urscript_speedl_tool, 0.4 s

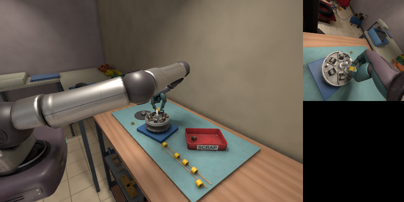R 23 371 735, 0 100 0, -98 0 21, 4, tips 15 33 124, 16 59 125, 7 45 63, -10 42 56, -22 42 51. Base. Camera 502, -1 41 91, 100 3 0

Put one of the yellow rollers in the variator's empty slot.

speedl(in_tool([0.001, -0.001, 0.037, 0.00, 0.00, 0.02]), a=5)
rq_move(255)
set_thumb([0.000, 0.000, 0.000])
set_index([0.000, 0.000, 0.000])
set_middle([0.000, 0.000, 0.000])
set_ring([0.000, 0.000, 0.000])
set_little([0.000, 0.000, 0.000])
set_base([0.000, 0.000, 0.000])
